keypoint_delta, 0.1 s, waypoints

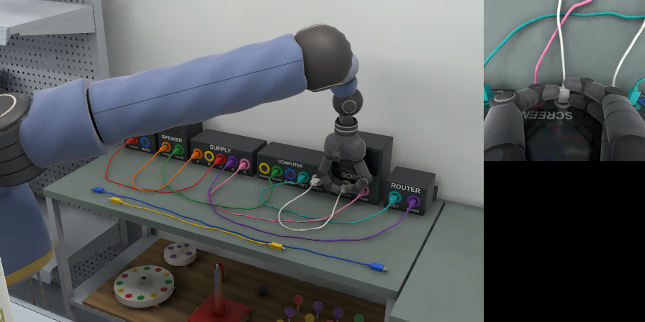R 262 785 1479, 1 100 6, -87 -2 50, 8, tips 0 -19 160, 15 7 162, -15 17 160. Base. Camera 824, -1 42 91, 100 2 0

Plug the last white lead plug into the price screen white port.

R505500509490500504505501496t500507496i500492496m500495498 B500500500
